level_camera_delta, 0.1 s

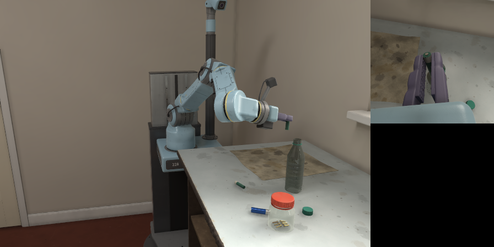R 301 215 864, 91 26 31, 38 -28 -88, 9. Base. Camera 1367, 0 25 97, 100 1 0

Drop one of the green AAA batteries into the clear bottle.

R512500496512512492491 B500500500
